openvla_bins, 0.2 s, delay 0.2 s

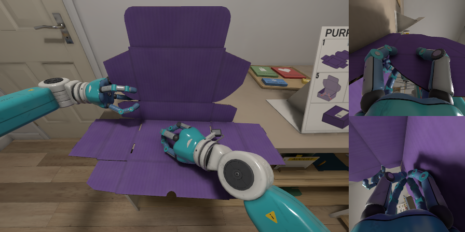R -22 52 362, -65 -19 74, -45 88 -17, 5, tips 0 -9 123, 12 0 124, 0 9 124, -9 0 123. L -111 -63 360, 100 1 2, 1 -100 8, 53, tips 0 34 123, 35 0 123, 0 -33 123, -33 0 123. Base. Head 0 41. Camera 305, 0 -75 -66

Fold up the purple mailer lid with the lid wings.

128 128 128 128 128 128 9 128 128 128 127 128 128 128 128 128 128 128 128 128 138 121 156 130 134 107 128 128 128 128 128 128 128 128 128 128 128 128 128 128 128 128 128
